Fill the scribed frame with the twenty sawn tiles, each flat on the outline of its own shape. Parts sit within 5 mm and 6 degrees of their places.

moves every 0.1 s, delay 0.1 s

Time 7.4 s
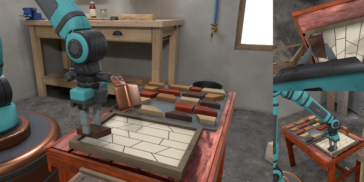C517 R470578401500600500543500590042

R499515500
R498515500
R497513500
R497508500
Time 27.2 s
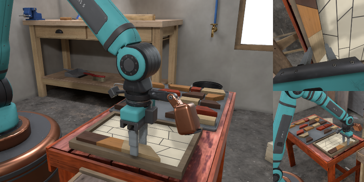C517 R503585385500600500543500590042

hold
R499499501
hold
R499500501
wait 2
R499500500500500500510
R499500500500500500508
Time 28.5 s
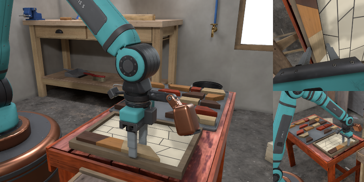C517 R503586385500600500543500590050

R507477509500489500500
R516476520500477500500
R526477531500462500500
R536481542500450499500
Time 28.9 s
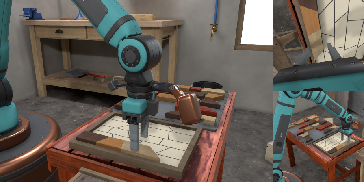C517 R505580388500600500533500594059

R541485549500441500500
R544489552501437500500
R546491553501435500500
R546493554501434500500
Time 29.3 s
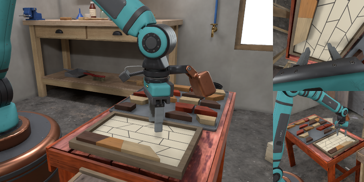C517 R517574402500600499474501597059

R546494554501434499500
R546496554501434500500
R545497554501434500500
R546498554501434500500
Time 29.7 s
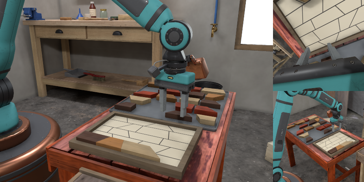C517 R531573420500600500415500553059

R546499554501434500500
R546499554501434500500
R545502554501434500500
R544504552501436499500
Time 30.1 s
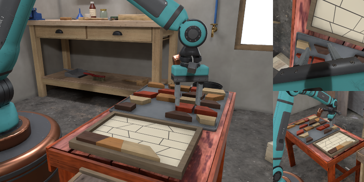C517 R546573437499600500402499482059

R542508550501438499500
R537511543500447499500
R529516534500458500500
R519518522500473500500
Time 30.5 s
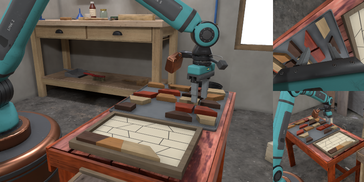C517 R560575454500600500437500422059

R510516511500485500500
R503512504
R500506501
hold
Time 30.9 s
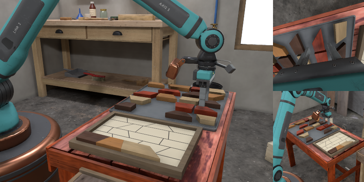C517 R565581460500600500458500409059

hold
hold
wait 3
R499498498
hold
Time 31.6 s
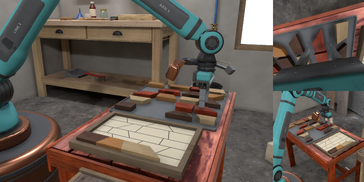C517 R565582460500600500458500409059

hold
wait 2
R500506500
R500513501
R500516501
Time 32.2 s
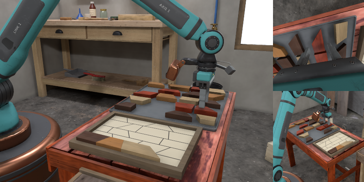C517 R565582459500600500458500409059

R499514500500500500489
R499507500
R499503500
hold
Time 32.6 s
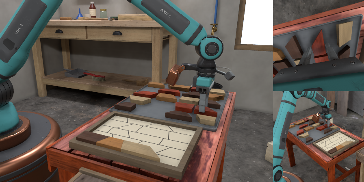C517 R565587460500600500458499409048

R499499500500500500484
hold
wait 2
R499497499
R499493499
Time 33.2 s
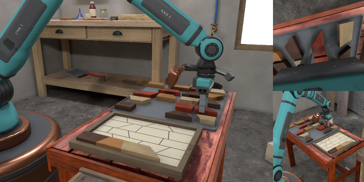C517 R565587460500600500458499409042

R499487499
R500480500
R499476499500502499500
R496475494500508499500
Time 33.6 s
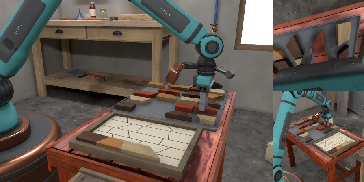C517 R565584460499600500458499409042

R491476485500516500500
R484478471500530500500
R477481459501544500500
R471484449500555500500
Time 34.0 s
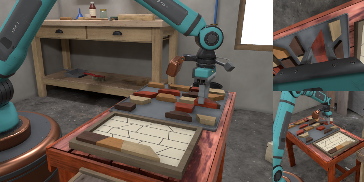C517 R563577456500600500445499417042

R468486444500561500500
R467489441500564500500
R466492440500565500500
R466493440500566500500
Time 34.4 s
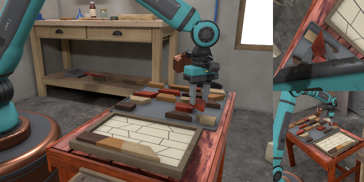C517 R554573439500600500406500467042

R466495441499566500500
R466495441499566500500
R466496441499565500500
R466496440499565500500
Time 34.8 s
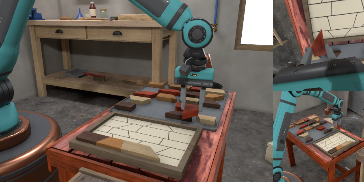C517 R544571419500600500408499540042

R466497440499566500500
R466499440499566500500
R467501441499565500500
R468504443499563500500
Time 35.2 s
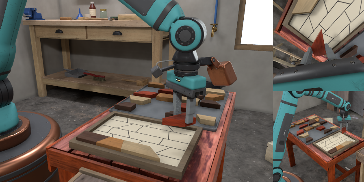C517 R533571400500600501460499591042

R470507447499559500500
R475511457499548500500
R482515469499535500500
R490516483499520500500
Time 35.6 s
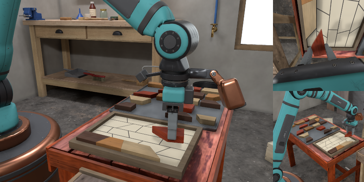C517 R524573382500600501526499597042

R495514492
R498509498
hold
R500500501500500500500
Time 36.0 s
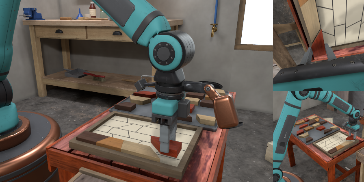C517 R521578377500600500542500591042

hold
hold
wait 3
R500499502
hold
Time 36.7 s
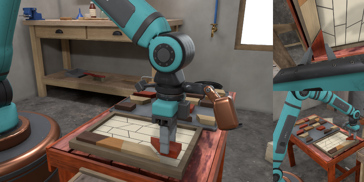C517 R521578377500600500542500591042

hold
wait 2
R500502500
R500506500
R500512500
